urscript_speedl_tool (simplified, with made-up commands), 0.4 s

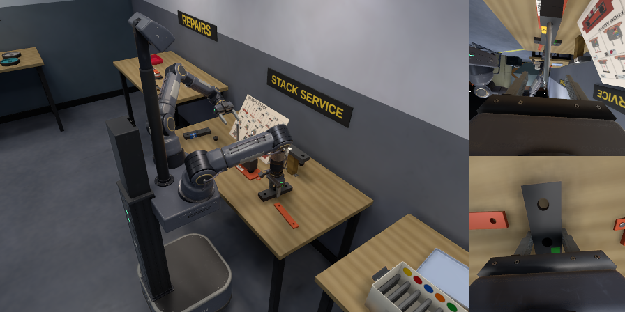R 211 1162 1301, 0 100 0, -48 0 88, 54. L -18 926 1659, 50 42 -76, 83 0 55, 76. Base. Camera 1897, 0 58 81, 100 0 0

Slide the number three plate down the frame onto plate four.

right: speedl(in_tool([-0.001, 0.040, -0.170, 0.00, 0.01, -0.26]), a=5)
right: rq_move(151)
left: speedl(in_tool([-0.001, 0.000, 0.001, 0.00, 0.00, 0.00]), a=5)
left: rq_move(79)
set_base([0.000, 0.000, 0.000])
